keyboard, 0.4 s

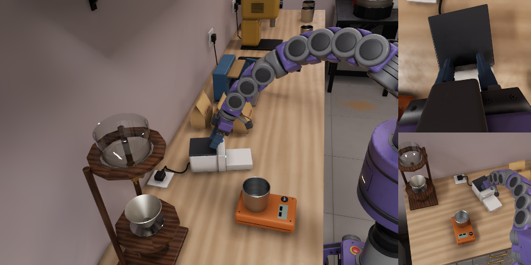R -9 785 1004, -44 90 1, 3 0 100, 43. Base. Camera 898, -5 59 80, 100 8 0

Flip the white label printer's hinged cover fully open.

> a2 r6 x5
